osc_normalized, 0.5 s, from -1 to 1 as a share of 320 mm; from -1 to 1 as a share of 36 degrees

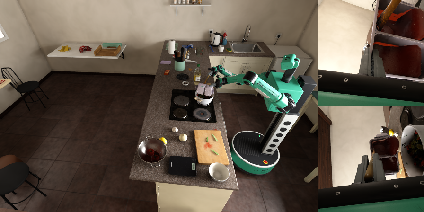R 745 -196 259, 53 85 -1, 1 -2 -100, 8. L 719 42 264, 82 56 -12, -3 -17 -99, 3. Base. Camera 834 1633 1305, 21 -73 -65, -97 -25 -3

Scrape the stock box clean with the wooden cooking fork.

[0.000, -0.007, -0.095, -0.023, 0.006, -0.008, 0.99, 0.000, 0.000, 0.000, 0.000, 0.000, 0.000, 1.00, 0.000, 0.000, 0.000]
